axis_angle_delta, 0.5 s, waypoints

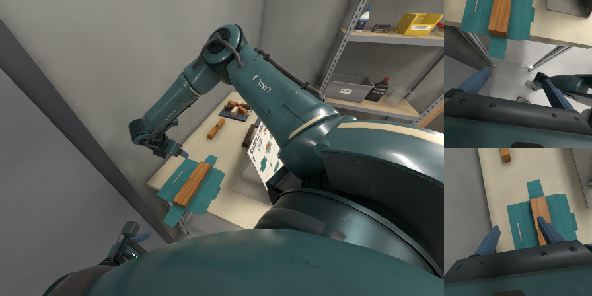R 535 -202 165, 23 -45 -86, -91 -40 -3, 78. L 285 3 108, 20 -54 -82, -95 -33 -1, 110. Base. Head -42 44. Camera 90 -55 604, 54 -48 -70, -67 -74 0

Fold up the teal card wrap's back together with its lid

right position: 2.3 1.4 -3.6; rotation: -0.47 0.85 0.23 0.1; gripper: 3.4
left position: 1.4 -3.7 -0.3; gripper: 6.8
base: 0.0 0.0 0.0
